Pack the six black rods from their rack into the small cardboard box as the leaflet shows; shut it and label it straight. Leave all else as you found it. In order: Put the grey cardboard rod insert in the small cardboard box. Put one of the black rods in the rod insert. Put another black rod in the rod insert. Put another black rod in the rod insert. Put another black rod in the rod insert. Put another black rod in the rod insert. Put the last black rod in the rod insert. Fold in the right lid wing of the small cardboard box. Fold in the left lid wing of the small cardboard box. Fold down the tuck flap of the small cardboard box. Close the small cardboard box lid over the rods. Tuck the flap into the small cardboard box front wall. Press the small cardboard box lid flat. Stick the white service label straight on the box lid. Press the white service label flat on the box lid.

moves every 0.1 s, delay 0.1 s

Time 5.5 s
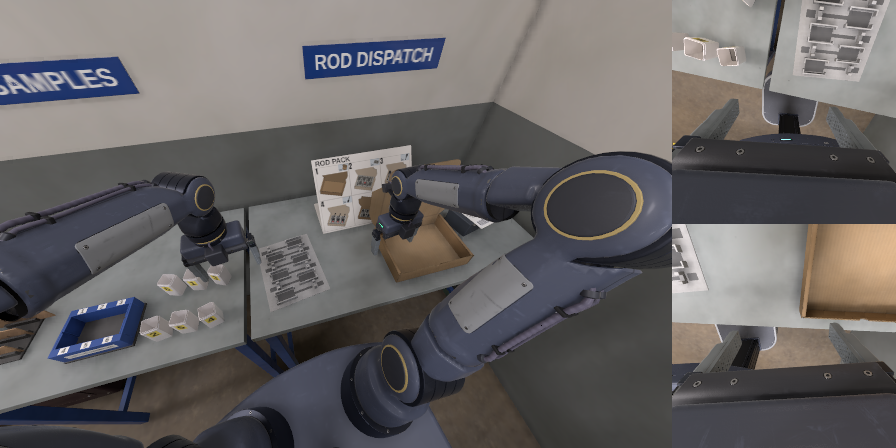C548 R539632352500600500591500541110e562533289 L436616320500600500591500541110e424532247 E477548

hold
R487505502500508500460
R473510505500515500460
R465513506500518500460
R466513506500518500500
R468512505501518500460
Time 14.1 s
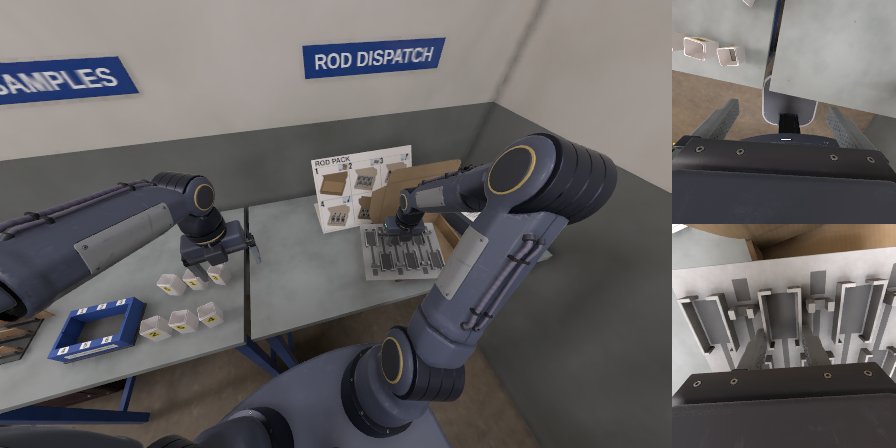C548 R550653372497599516600502508042e561539308 L436615320500600500591500541110e424532247 E477548

R537494517502490499500
R535494519502491499500
R534494520503492499500
R529496518503493500500
R519496511
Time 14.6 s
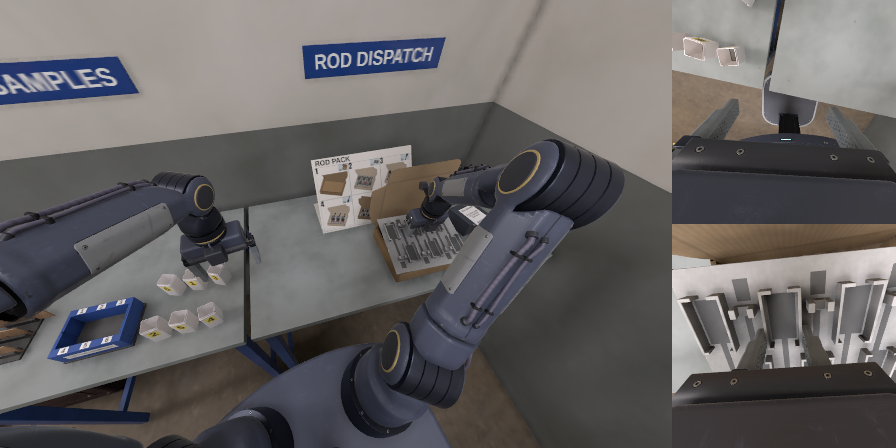C548 R568651381495598519597500525042e567542310 L436615320500600500591500541110e424532247 E477548

R506498503
R500498500500500499500
hold
hold
hold
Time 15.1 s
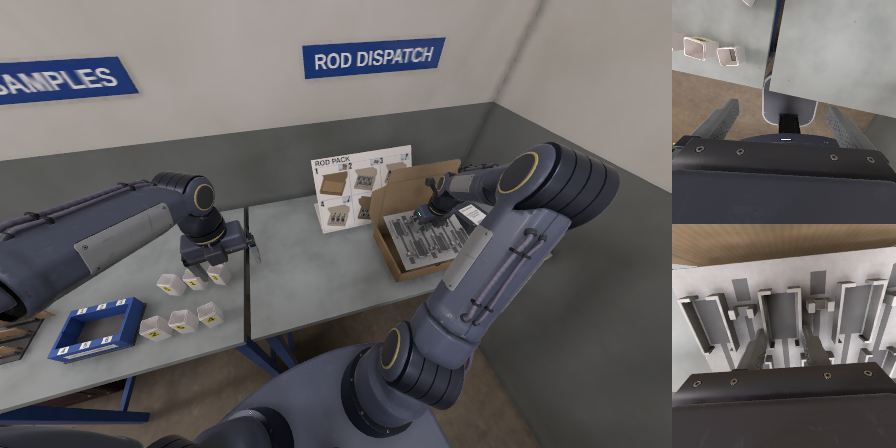C548 R573650385494598520596500528042e568544311 L436615320500600500591500541110e424532247 E477548

R499499498
R498504501
R496514507
R495522509
R496525506
R498523502
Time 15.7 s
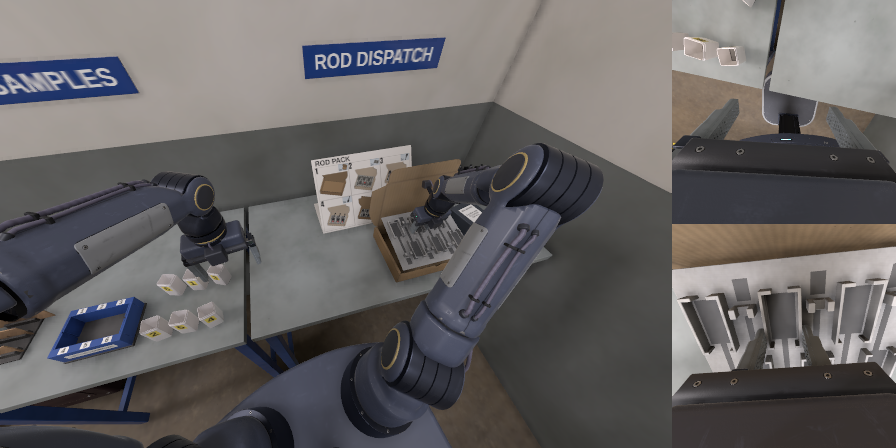C548 R572655387494598520596500528042e569547316 L436615320500600500591501541110e424532247 E477548

R499523499
R500524498498500500500
R500524499495500499500e504516518
R500524500492500497500
R499523500490500497500
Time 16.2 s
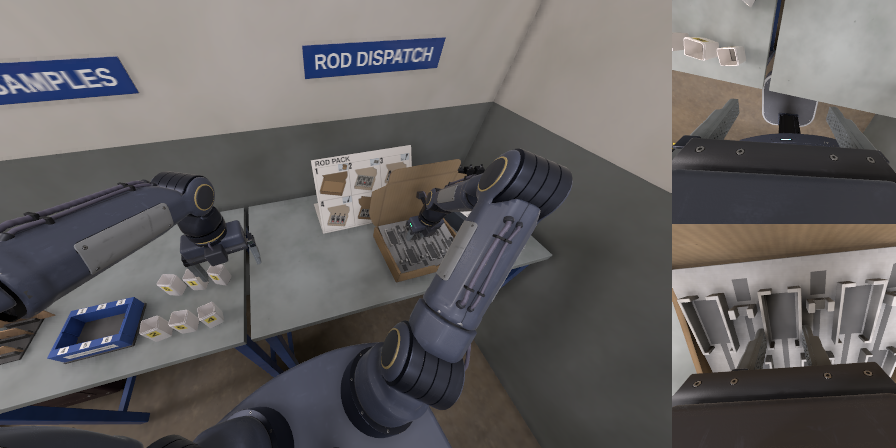C548 R571668388494598517596500528042e570554324 L436615320500600500591500541110e424532247 E477548

R498521500490499497500
R499517499491500497500
R499511499494500498500
R500504499497500499500
hold
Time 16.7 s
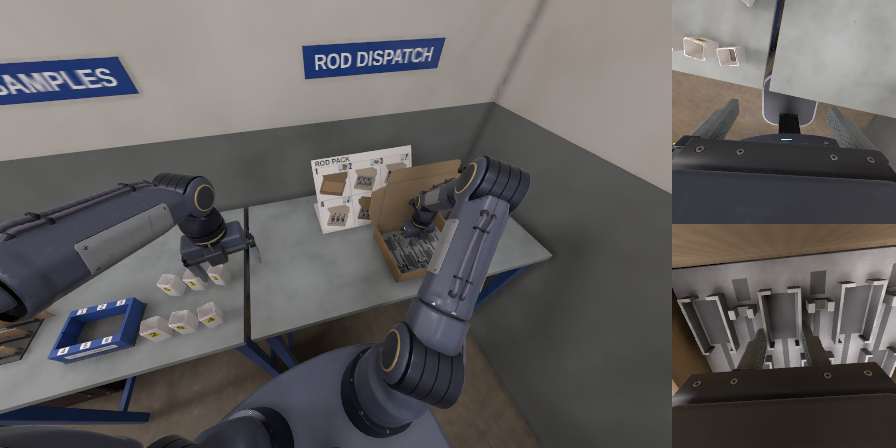C548 R571679388499600501596500528042e567562334 L436616320500600500591501541110e424532246 E477548

hold
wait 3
R498499499
hold
hold
hold
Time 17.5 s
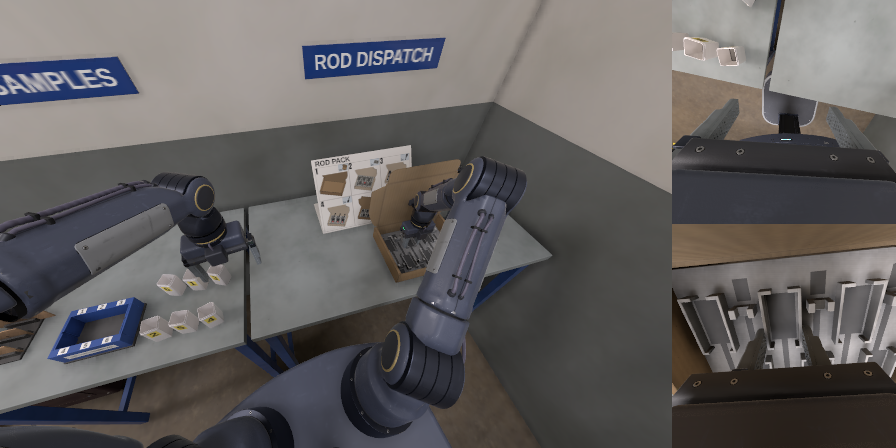C548 R571679388500600500596500529042e567563335 L436616320500600500591501541110e424532247 E477548

R499499499500500500516
hold
hold
R500498498
hold
hold
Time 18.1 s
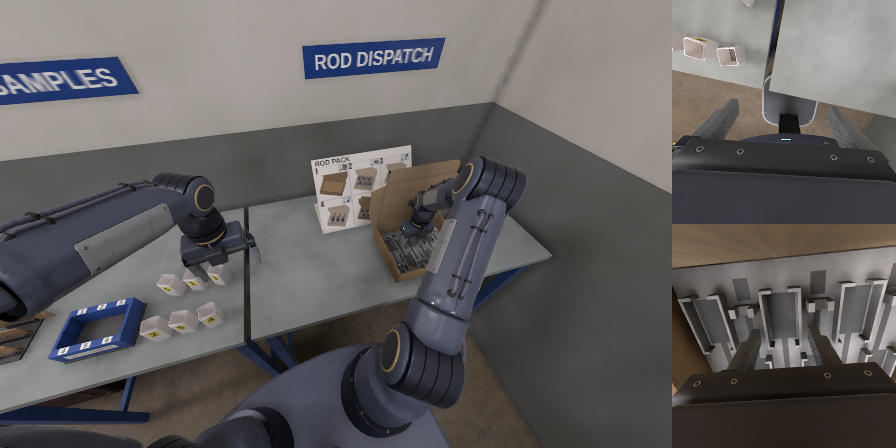C548 R571679388500600500596500529058e567563335 L436616320500600500591501541110e424532247 E477548

R500497499
R500484499
R499468499500500500492
R499456498
R498454496
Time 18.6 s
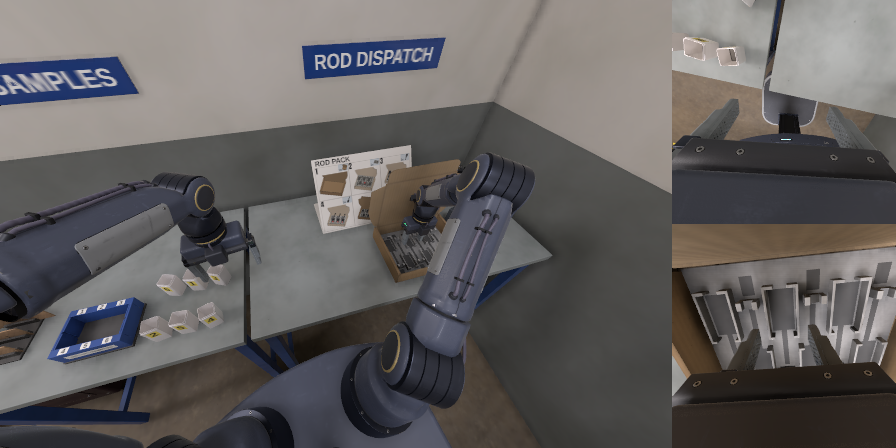C548 R571671388500600500596500529058e567559332 L436616320500600500591501541110e424532247 E477548

R495464490
R492475484
R490484479
R488487477
R488489477
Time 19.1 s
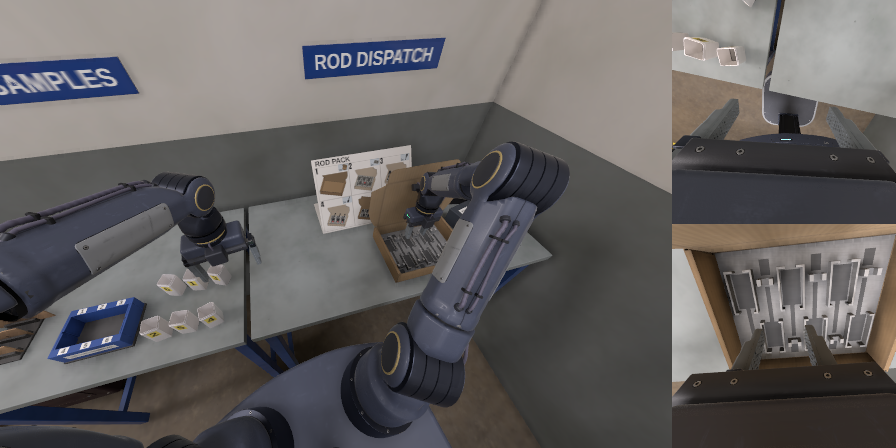C548 R568656382500600500596500529050e565549321 L436616320500600500591501541110e424532247 E477548

R488489477
R489489478
R490491480
R494494487
hold
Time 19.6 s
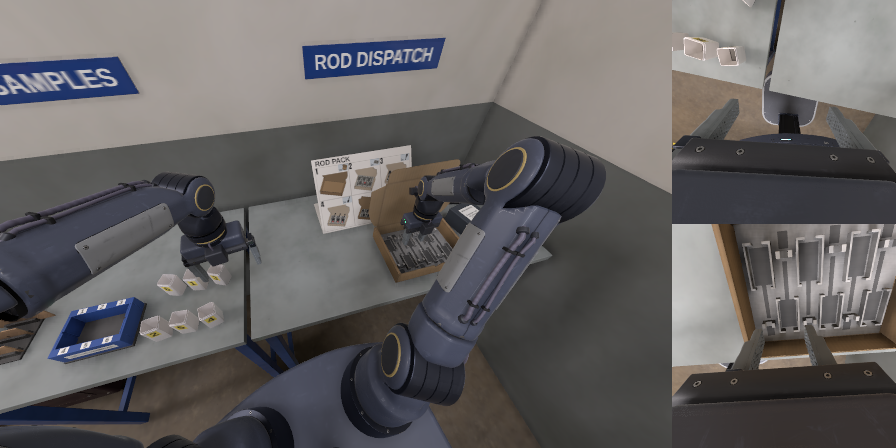C548 R563652371500600500596500529050e564542312 L436616320500600500591501541110e424532247 E477548

hold
hold
B500498500
B501492500
B502484499
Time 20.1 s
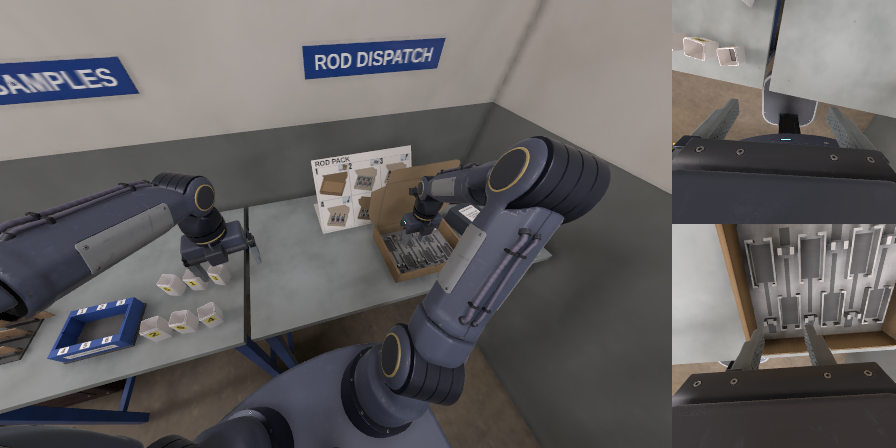C548 R563651371500600500596500529050e564542311 L436616320500600500591500541110e424532247 E477548

B502475499
B503466499
B504458499
B505450498
B505444497
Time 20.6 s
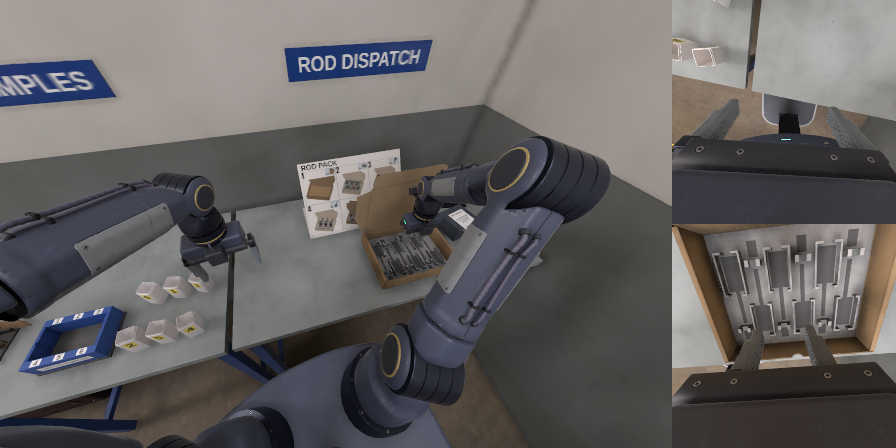C548 R563651371500600500596500529050e562542310 L436616320500600500591500541110e422532246 E477548

B506439497
B506434497
B507430497
B507427497
B507426497
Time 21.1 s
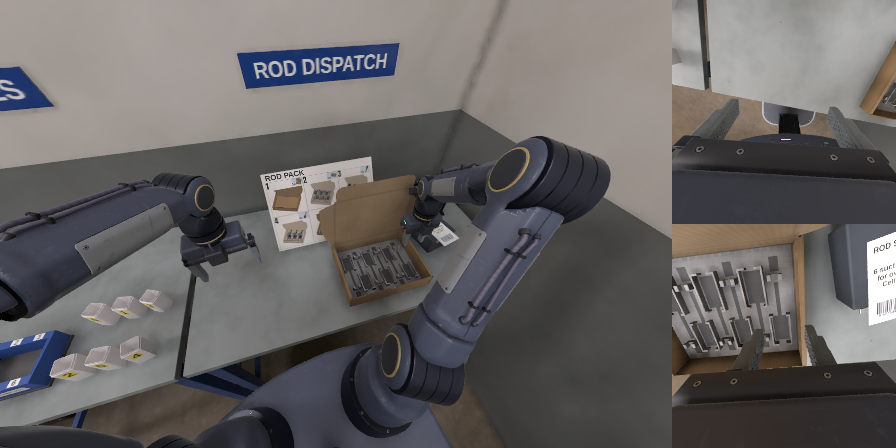C548 R563651371500600500596500529050e560542309 L436616320500600500591500541110e421532245 E477548

B507427497
B507426497
B507428497
B506431497
B506436497
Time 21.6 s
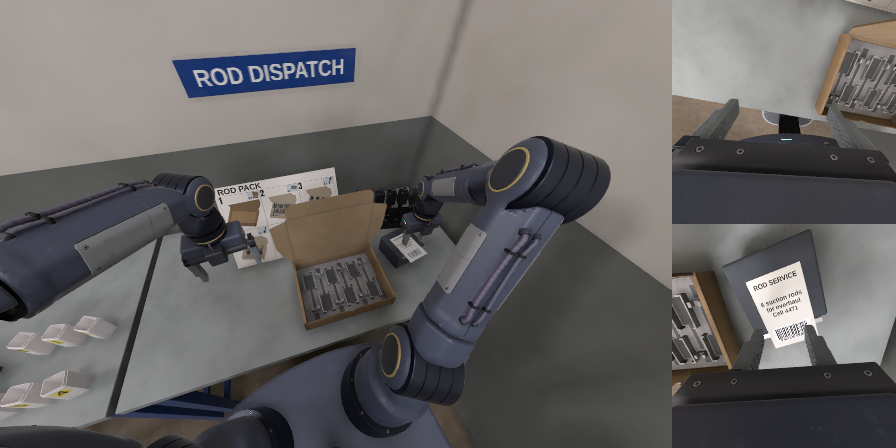C548 R562652371500600500596500529050e560542309 L436616320499600500591501541110e421532245 E477548

B505442498
B505448498
B504455498
B504461498
B503471499
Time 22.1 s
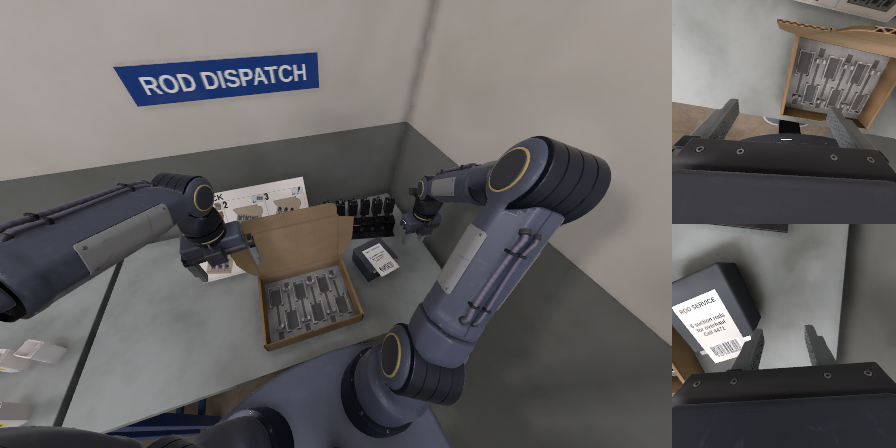C548 R562652371500600500596500529050e561541310 L436616320499600500591501541110e422532245 E477548

B502479499
B501488500
hold
hold
hold
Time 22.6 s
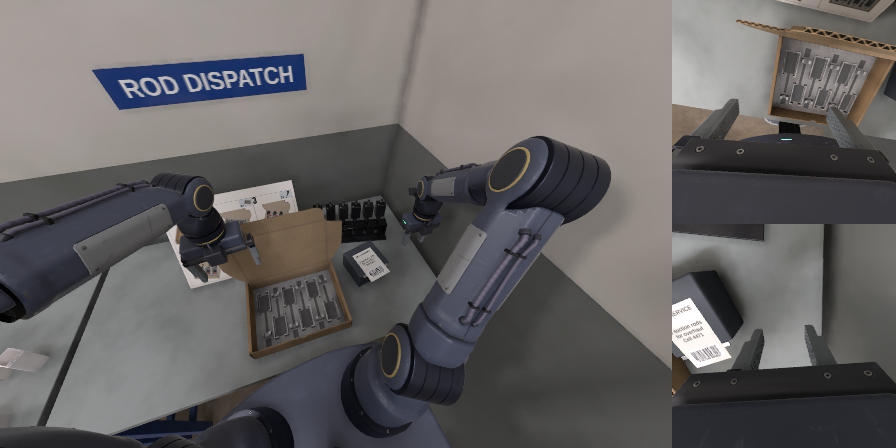C548 R562652371500600500596500529050e563541311 L436616320500600500591501541110e424532246 E477548

hold
hold
hold
hold
R487493502500508500500
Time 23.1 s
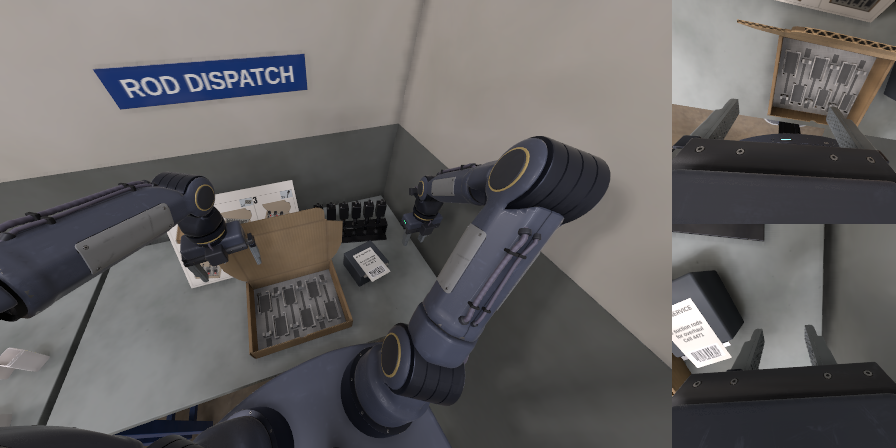C548 R563652371500600500596500529050e563542311 L436616320500600500591501541110e424532247 E477548

R475488506500516500500
R467485508500519500500
R469487507499519500500
R468487508499519500500
R469487508500519500500
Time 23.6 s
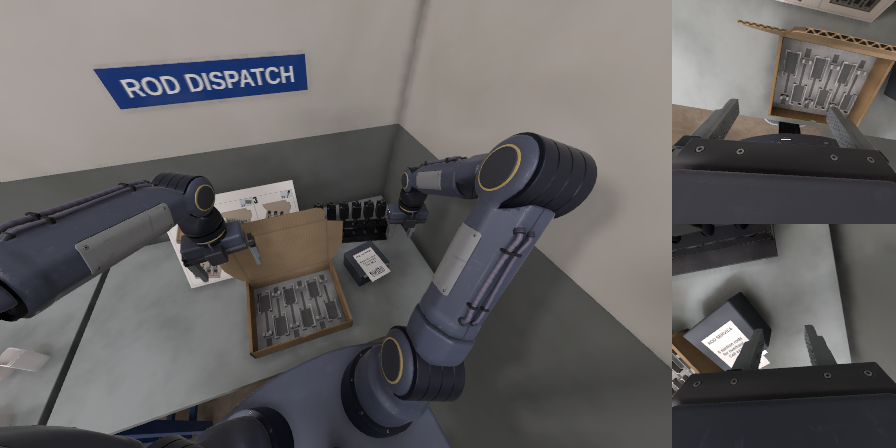C548 R550646374500600499600500501050e560541312 L436616320500600500591501541110e424532247 E477548

R469486507500519501500
R469486507500519501500
R470486507500519500500
R470486507500518500500
R471485507500518501500
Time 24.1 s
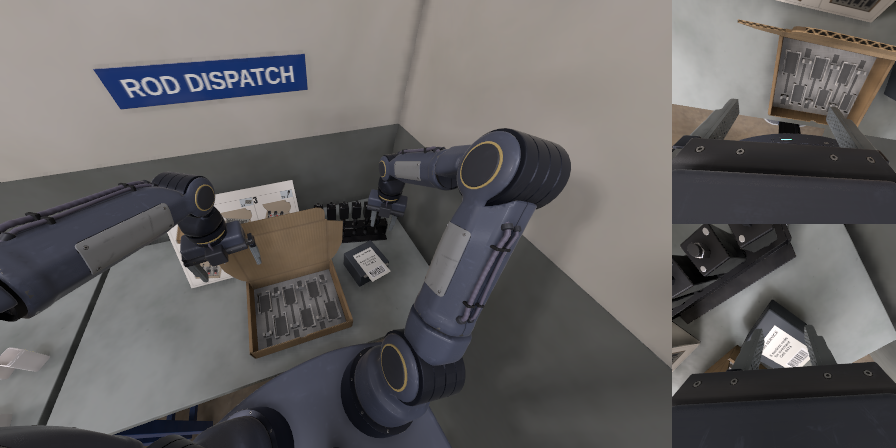C548 R534639378500600499595500468050e554540314 L436616320500600500591501541110e424532247 E477548

R470484506500519501500
R471485506500518500500
R470486507500518500500
R470486508500519501500
R471487508500518501500
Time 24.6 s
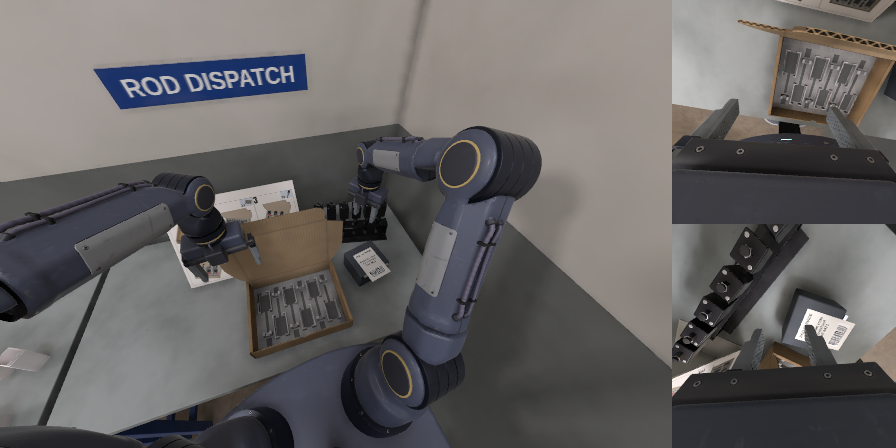C548 R519632382499600499579500439050e547540316 L436616320500600500591501541110e424532247 E477548

R469489509501519500500
R469491510501519500500
R468493512501519500500
R469495513500519500500
R468499514500519500500
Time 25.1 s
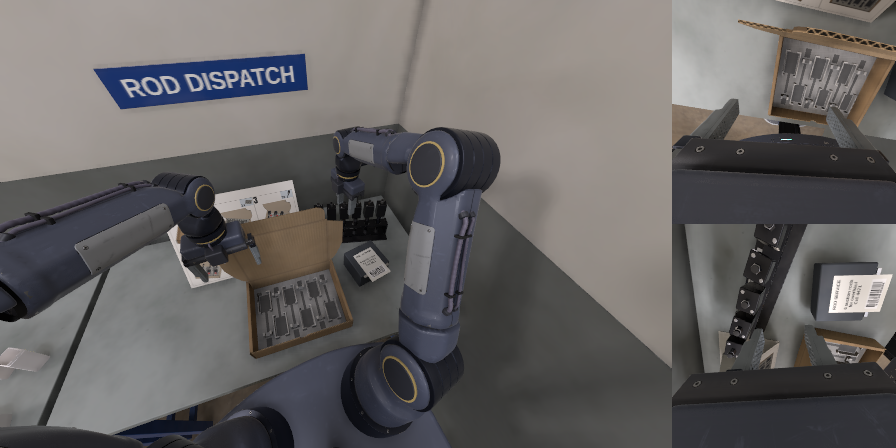C548 R503627387499600501555501416050e538542320 L436616320500600500591501541110e424532247 E477548

R468501514500518500500
R468504515501518499500
R468507515500519499500
R469509515500518500500
R473510513500516500500
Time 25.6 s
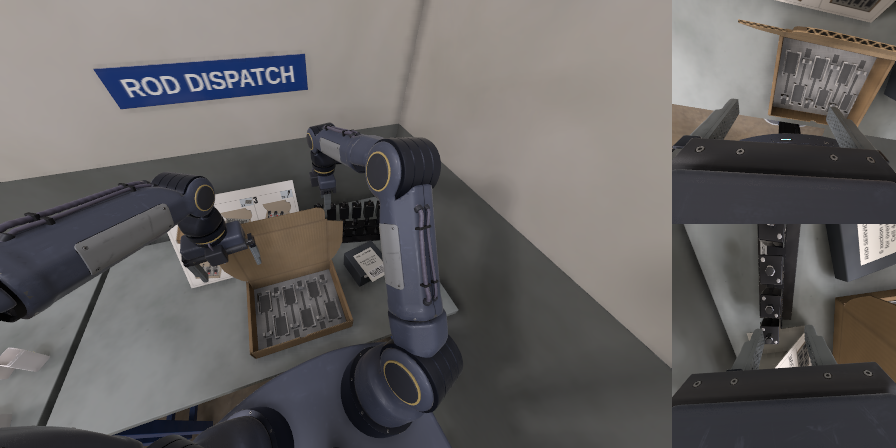C548 R486630395500600500524500403050e524549328 L436616320500600500591500541110e424532247 E477548

R483506507500510500500
R494502501500504500500
hold
hold
hold
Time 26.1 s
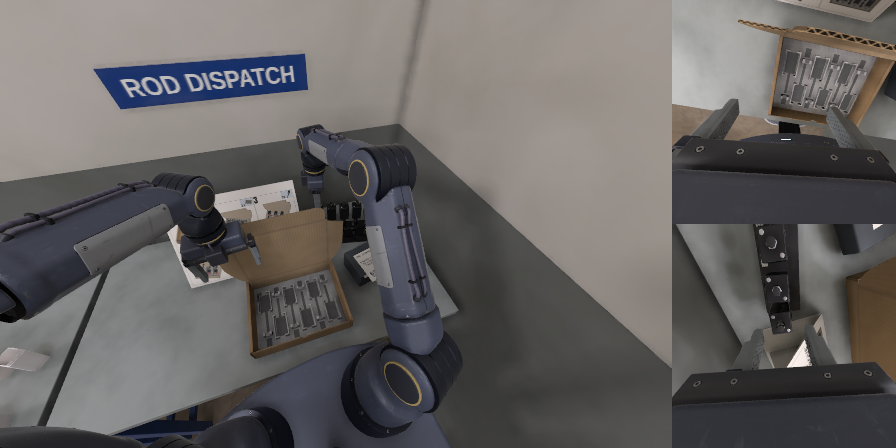C548 R480632398500600500512500401050e517554331 L436616320500600500591500541110e424532246 E477548

hold
R501500499
R502500499
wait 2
R500499499
hold
R500504500500499500500
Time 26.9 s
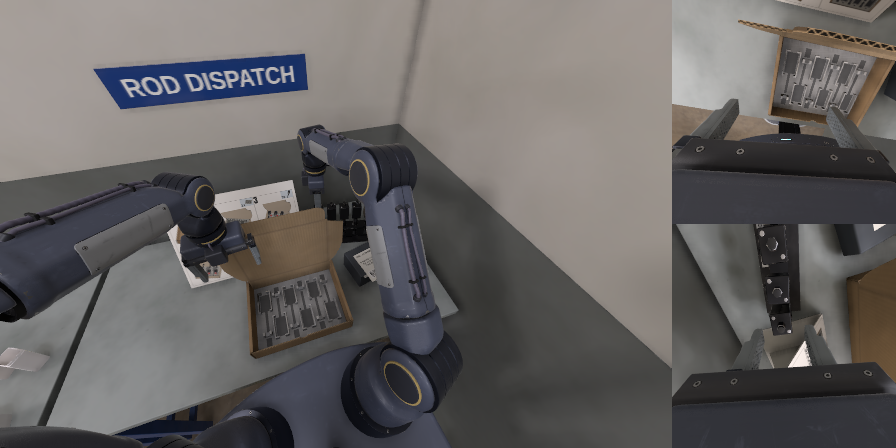C548 R481632398500600500512500401050e517554331 L436616320500600500591500541110e424532246 E477548

R500512501500497500500
R501519502500496500500
R501522501501497500500
R501522500501498500500
R500520499
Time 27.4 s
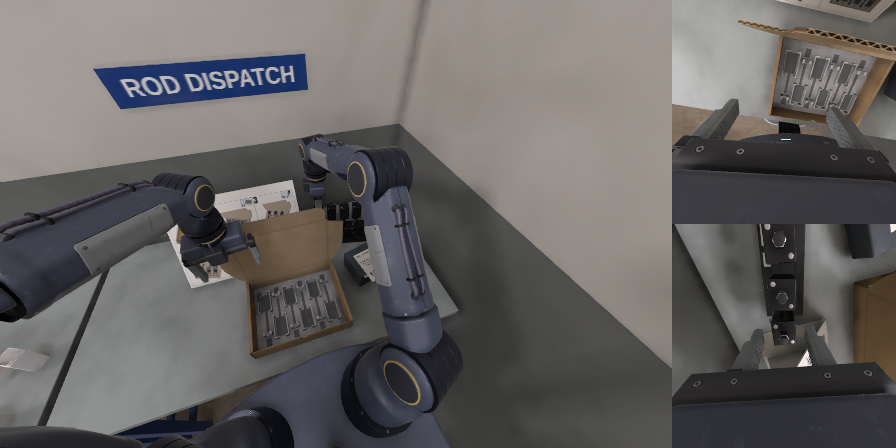C548 R481640399500600500516500401050e517556333 L436616320500600500591500541110e424532246 E477548

R500515499
R500507499
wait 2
R501499499500500500460
R501499499500500500460
R500499499500500500460
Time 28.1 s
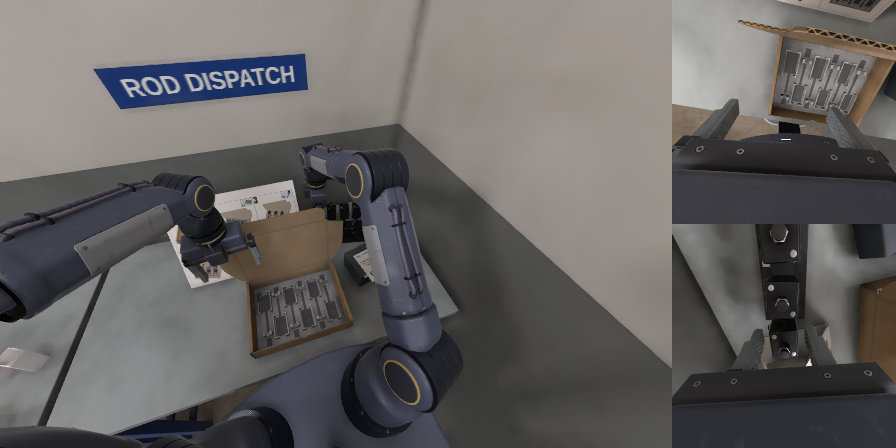C548 R481646399500600500517500401050e516558335 L436616320500600500591500541110e424532246 E477548

hold
R500499499500500500464
hold
R500492499
R500479499
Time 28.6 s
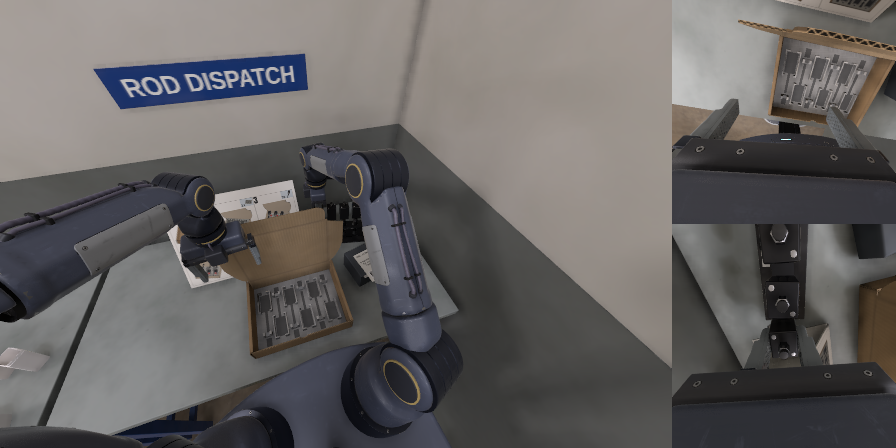C548 R481646399500600500517500401030e516558335 L436616320500600500591500541110e424532246 E477548

R500468499
R501463499
R500471498
R500485499
hold
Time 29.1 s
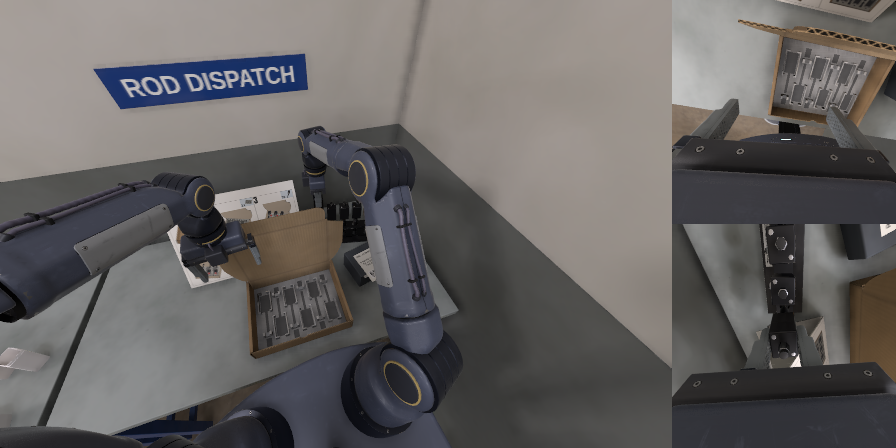C548 R481632399500600501517501401030e517554332 L436616320500600500591500541110e424532246 E477548

hold
hold
R501482497500499502500 L508496502502508498460
R502465494501498504500 L515494505504516495460
R505456488502494511500 L519492506505519494460
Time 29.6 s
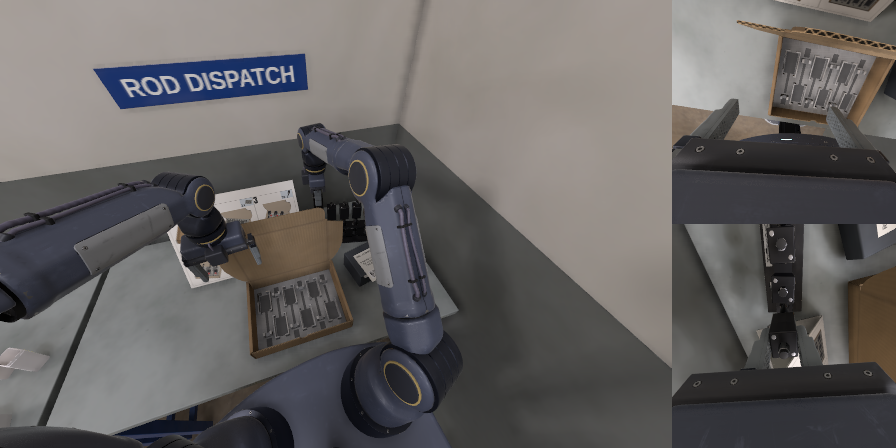C548 R481630399500600500517500401030e518554331 L438615320501600500593499538110e424532246 E477548

R509459483502490516500 L518493506505519494500
R514464483502489517500 L518493506504518494460
R516467484503489516500 L519493507504519494470
R517471485504490514500 L518492507505519494500
R519471485504491512500 L518492506505519493500
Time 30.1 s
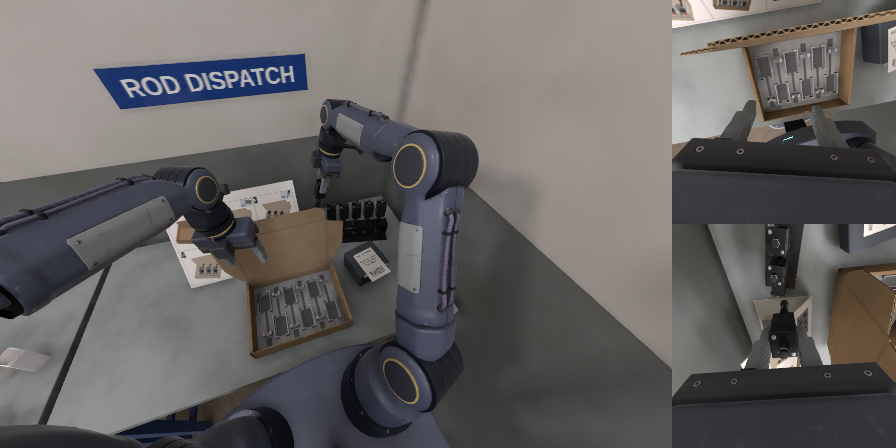C548 R485610392475597502531510405030e535543321 L447612324512599506599487504061e423532247 E477548

R521471484505491511500 L518492505505519493500
R522471482505492509500 L518493505504519494500
R524472481505492508500 L518493506504519494500
R524472479506492507500 L518492505504519494500
R525474478506492506500 L518492505505519493500
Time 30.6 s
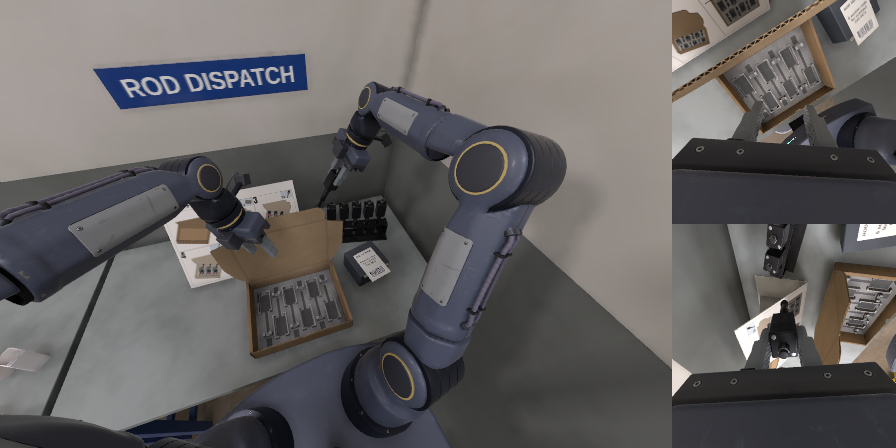C548 R496596384457590504542524412030e550537309 L456608328526596507593478470050e422533250 E477548

R524475476507492505500 L518492505505519493500
R523478476506492504500 L517492505505519494500
R522480475507492504500 L518492505505519494500
R522482474507492504500 L519492505505519493500
R522484471508491504500 L518492505505519493500
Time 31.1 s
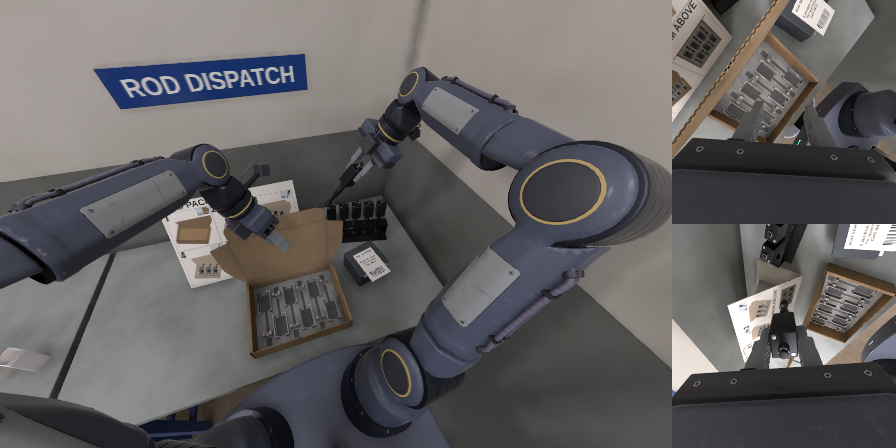C548 R509585373448585508551538423030e560533293 L465604332538592504574472439050e421535255 E477548

R519489469508491503500 L517492504504519494500
R516493468508490503500 L517492504504519494500
R511500466508489503500 L518492504505519493500
R505507467509488504500 L517492504505519493500
R497515469509489505500 L517492504505519494500
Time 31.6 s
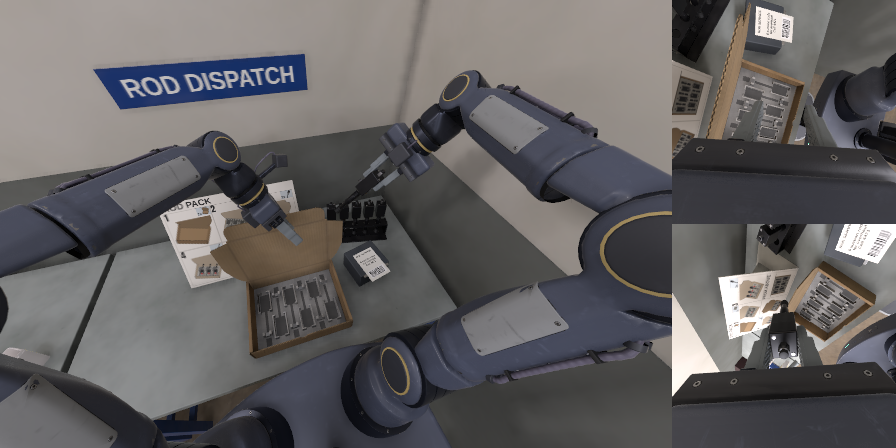C548 R518580358441580510560552439030e566533275 L474600335549587497545471415050e420538264 E477548

R491520472508489505500 L517492504505519494500
R485524475507490505500 L517492504504518494500
R480525478507490506500 L516493504504518494500
R475525479507491508500 L516492504505519493500
R473523480507492509500 L516492503505519493500
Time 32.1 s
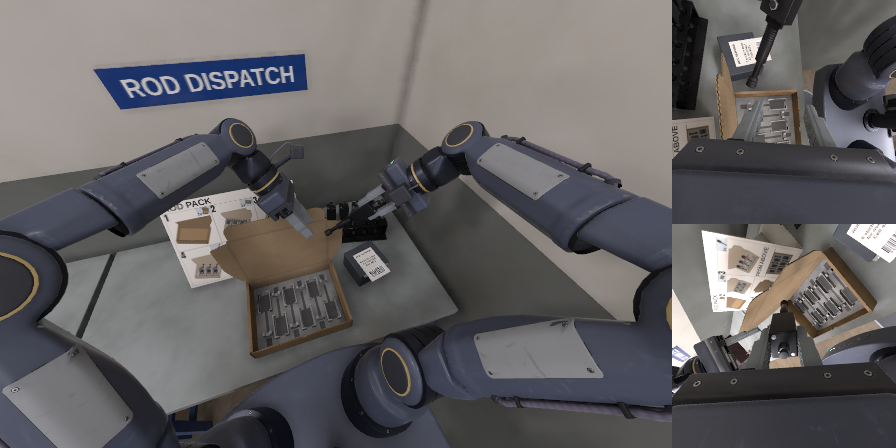C548 R513591345431572509564566459030e569535264 L483597338555582486511476404050e421543274 E477548

R472521481507492509500 L516492503505518494500
R474518483507493509500 L515493503504517494500
R483510489504495506500 L509496501503511496500
hold
L500499498500500500500
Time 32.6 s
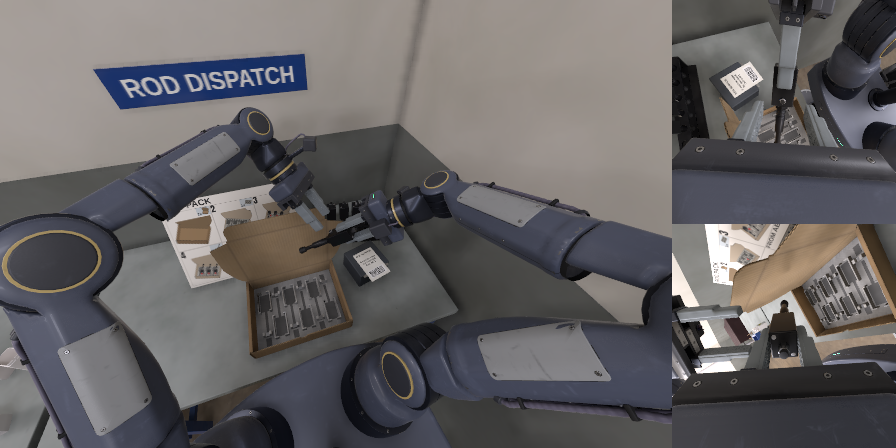C548 R501602337420560507557578475030e571536264 L490594340557578475480483403050e424549284 E477548

hold
R500499499
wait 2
R499499498 L499499498
L499498497
hold
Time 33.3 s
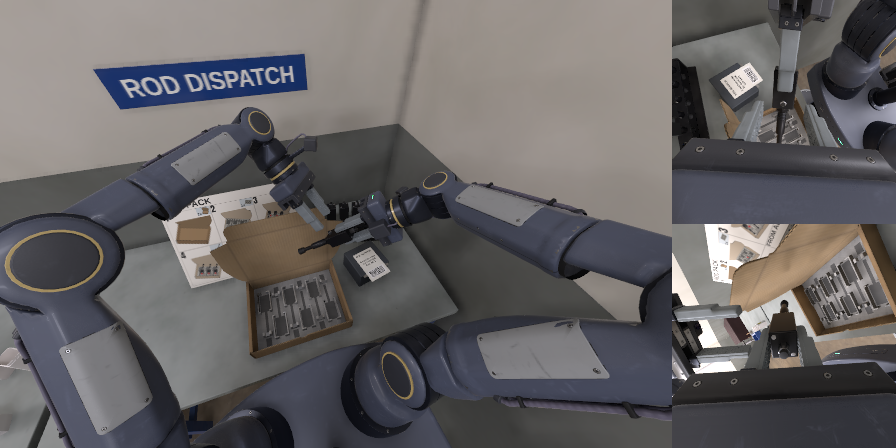C548 R501602337420560506557578475030e571536265 L490593340557578475480483403050e424549284 E477548

hold
hold
R499499499 L506510496
L513520493
L517524491
L515521492501500500460
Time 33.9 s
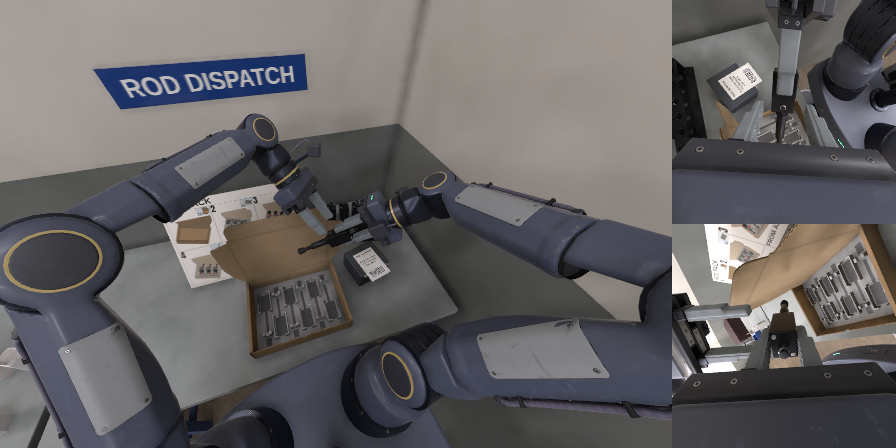C548 R500602337420560506557578475030e571536265 L493597339557578475480483403050e424549284 E477548

L509513494501500500460
L503505496500500500460
hold
L499499499500500500460
L499499499500500500466
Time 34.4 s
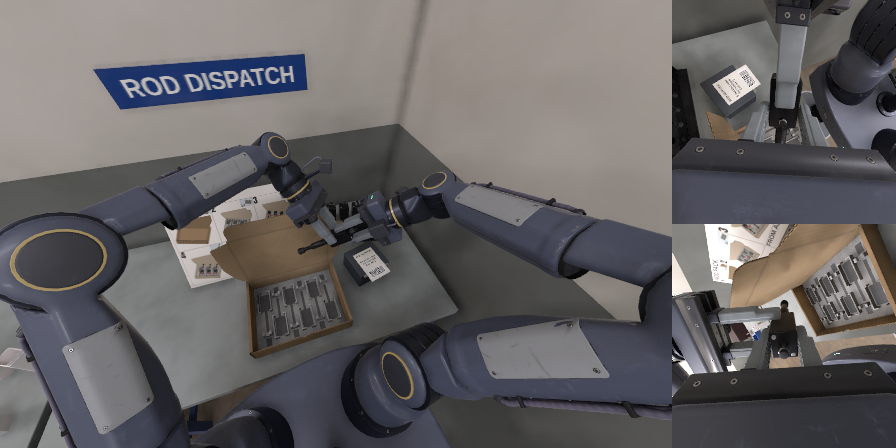C548 R500602337420560506557578475030e571536265 L497603337557578475480483403034e425549284 E477548

R500499498501500500520
hold
hold
R500499498500500500500
hold
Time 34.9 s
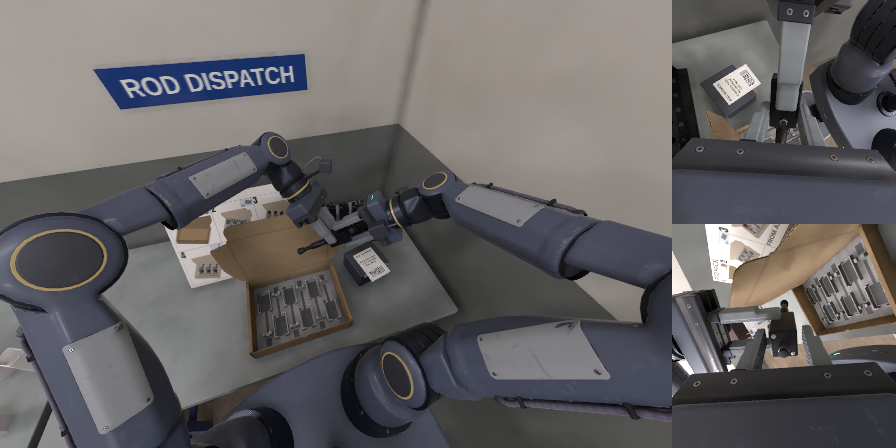C548 R500601337420560506557578475050e571536265 L497603337557579475480483403034e425549284 E477548

hold
R501498499 L499499498
R512489497e498500490 L497501498
R524481498500501500500 L494504498500499500500
R527482508498505496500 L494506496500493502500
R521490520494510493500 L495507493500487504500
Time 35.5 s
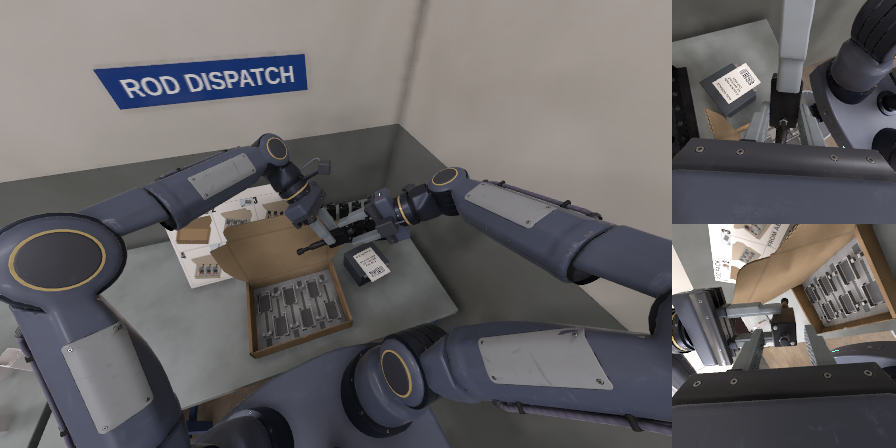C548 R505598336420560507557578475050e571536261 L496605337557578475481483403034e424549284 E477548

R510500528492513491500 L497508491499483506500
R499508529493513490500 L498509491498481507500
R494512530493513490500 L498511491498480507500
R494512529493513491500 L497511492499481506500
R494512529493514491500 L497512492498481506500
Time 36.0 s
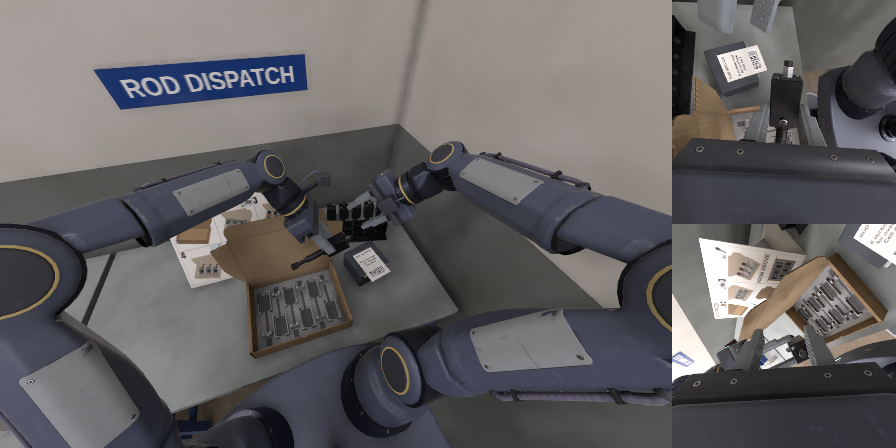C548 R510599350433573514561565454050e567534269 L495610334554584490512481403034e423542274 E477548

R494512530493514490500 L496513493497481506500
R494512531493514489500 L496515494497481506500
R494512531493514490500 L495516496497481506500
R493512529493514490500 L495516497497481506500
R493513528493514490500 L494517497496481506500
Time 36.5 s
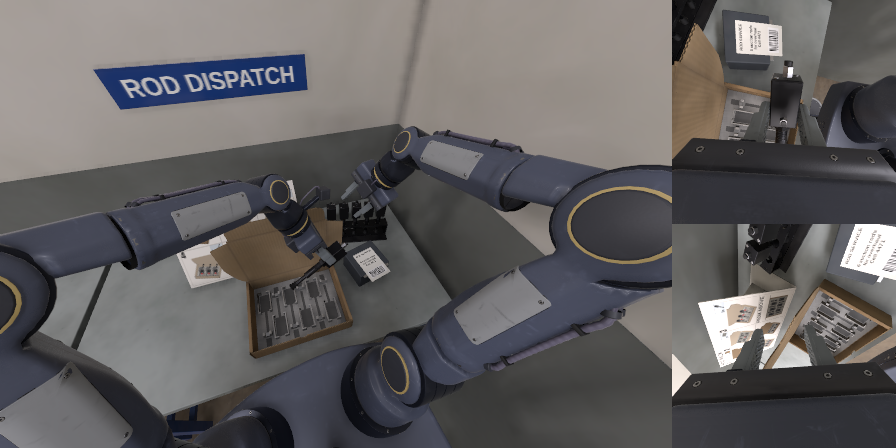C548 R506605366451585518557547432050e563533286 L493617331546589503545479413034e427538267 E477548

R492513527493514491500 L494518498496481506500
R492513526493513491500 L493518499496481506500
R491514525493514491500 L493518500496481505500
R489515525493514490500 L493518501496481505500
R487515524493514490500 L493518501496481505500
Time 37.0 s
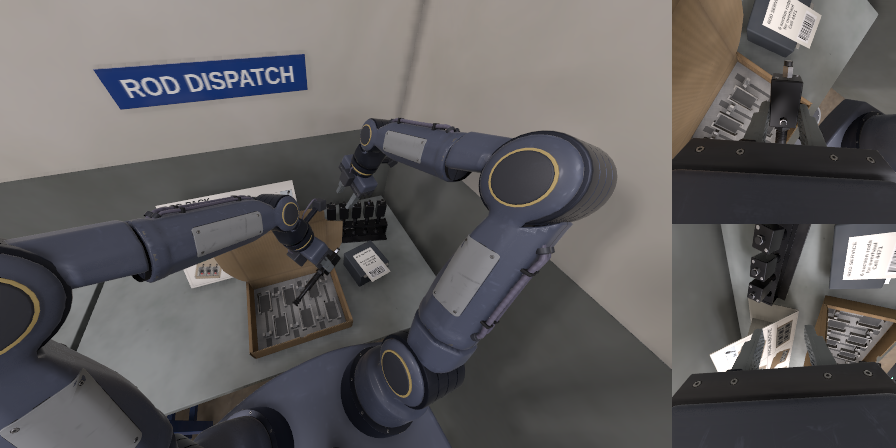C548 R502613381471594515545527415050e553536305 L490627331534593510574480436034e433536266 E477548

R487516524493514491500 L493518501495481505500
R487516523493514491500 L492518502495481505500
R488516522493514491500 L492518502495482506500e522502506
R487515521493513491500 L492518502495482506500
R488517520493513492500 L493518502495481505500
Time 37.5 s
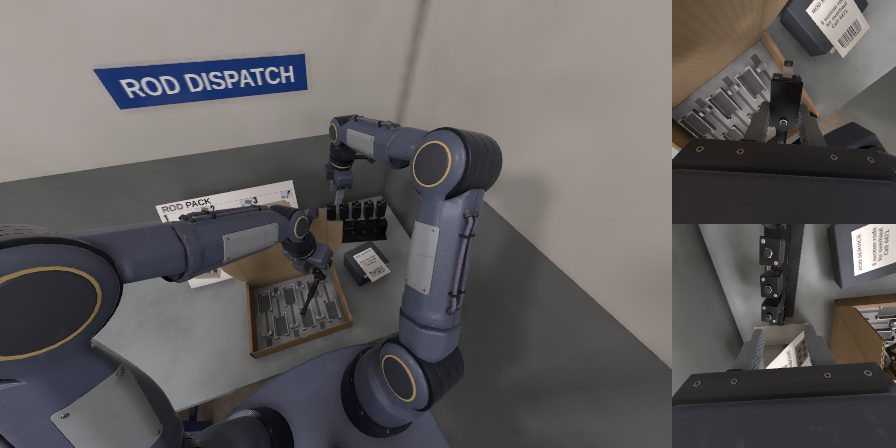C548 R496621393490599507525509404050e537543322 L486637332522597511593483466034e442536269 E477548

R491522514495509494500 L492518503495480505500
R495526507498505497500 L492517503495481505500
R499517502500502499500 L492517502495482505500
L492518502495481505500
L491519503495480506500
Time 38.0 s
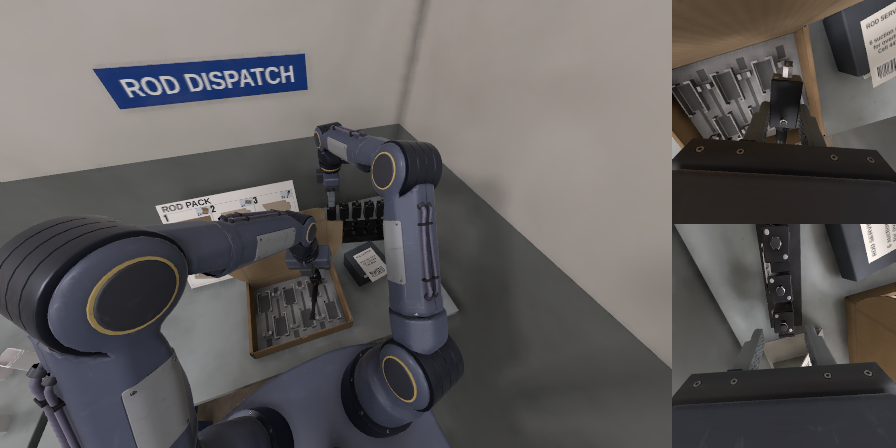C548 R492632400500600500512500401050e527553332 L483647334510599507600490500034e452539273 E477548

L492521503495480506500
L493526502496484504500
L495528501497489503500
L497519500
hold
